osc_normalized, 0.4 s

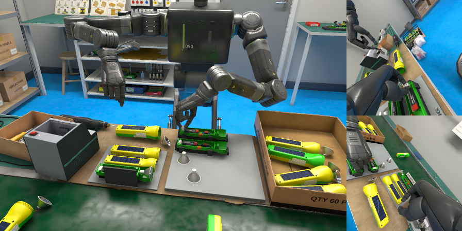R 461 -267 914, 0 1 -100, 90 43 0, 5, tips 15 33 125, 16 61 126, 7 44 74, -10 40 66, -21 39 60. L 431 -33 808, 15 -2 -99, 3 100 -2, 0, tips 15 -45 123, 16 -67 124, 7 -45 63, -11 -43 56, -22 -42 51. Camera 1252 2 1322, -86 -9 -50, -10 99 1

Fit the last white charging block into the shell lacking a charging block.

[0.000, 0.000, 0.000, 0.000, 0.000, 0.000, 0.91, 0.000, 0.000, 0.000, 0.000, 0.000, 0.000, 0.000, 0.000, 0.000, 0.000, 0.000, 0.000, 0.000, 0.000, 0.000, 0.014, -0.003, -0.012, 0.006, 0.238, 0.000, 1.00, 0.000, 0.000, 0.000, 0.000, 0.000, 0.000, 0.000, 0.000, 0.000, 0.000, 0.000, 0.000, 0.000, 0.000, 0.000]
